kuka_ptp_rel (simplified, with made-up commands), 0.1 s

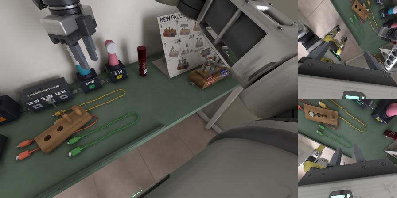R joints 103 18 -85 82 -79 101 20, 466 -48 260, -1 -1 -100, 71 -70 0, 37. L joints 152 21 -90 82 -32 115 -62, 260 70 528, 0 0 -100, 68 -73 0, 110. Torso joints 476. Base. Head -30 50. Camera 106 -39 462, 55 -32 -77, -51 -86 0

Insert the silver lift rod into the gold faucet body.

R: PTP_REL {A1 0.37, A2 -4.51, A3 0.01, A4 -4.47, A5 -0.06, A6 0.04, A7 0.07}
